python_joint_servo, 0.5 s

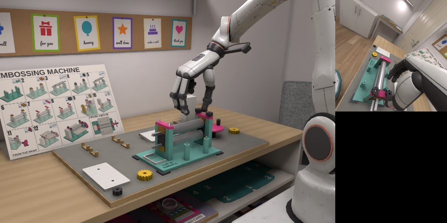R joints 22 11 103 13 90 -136, 540 -49 158, 1 2 -100, 27 96 2, 56, tips 14 22 177, 33 99 178, 9 99 178, -14 57 94, -30 55 85. Torso joints 476. Base. Camera -160 634 415, 75 -61 -27, -63 -78 2
arm.servo_j([0.388, 0.192, 1.794, 0.232, 1.564, -2.381])
arm.gripper.move(0.056)
arm.move_thumb(0.014, 0.022, 0.177)
arm.move_index(0.033, 0.099, 0.178)
arm.move_middle(0.009, 0.099, 0.178)
arm.move_ring(-0.014, 0.057, 0.094)
arm.move_little(-0.030, 0.055, 0.085)
torso.move(0.476)
base.move(0.000, 0.000, 0.000)

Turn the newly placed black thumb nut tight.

arm.servo_j([0.345, 0.225, 1.754, 0.249, 1.543, -2.332])
arm.gripper.move(0.041)
arm.move_thumb(0.025, 0.038, 0.176)
arm.move_index(0.033, 0.100, 0.178)
arm.move_middle(0.009, 0.100, 0.178)
base.move(0.000, 0.000, 0.001)
